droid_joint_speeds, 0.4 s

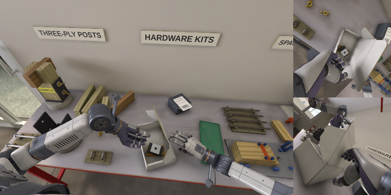R joints 40 40 -91 80 19 39 17, 468 -30 95, 32 71 -62, 7 64 77, 79, tips 15 0 124, 21 94 125, 4 94 125, -12 95 122, -28 93 107. L joints 7 49 -27 132 59 -74 141, 395 112 230, 16 -92 -36, -15 -38 91, 23, tips 15 -28 124, 21 -66 126, 4 -66 125, -12 -66 122, -28 -68 109. Torso joints 846. Base. Head 17 46. Camera 127 24 759, 67 21 -72, 30 -96 0

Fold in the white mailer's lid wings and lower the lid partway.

[0.00, 0.01, 0.00, 0.00, 0.03, 0.01, 0.04, 0.04, 0.000, -0.025, -0.002, 0.000, 0.020, 0.000, 0.000, 0.024, 0.000, 0.000, 0.023, 0.000, 0.000, 0.026, -0.011, -0.01, 0.03, -0.01, -0.04, 0.00, 0.04, -0.10, 0.83, 0.000, -0.012, -0.003, 0.000, 0.011, -0.003, 0.000, 0.002, 0.000, 0.000, 0.005, 0.000, 0.002, 0.005, 0.000, 0.000, 0.000, 0.000, 0.000, 0.00, 0.00]
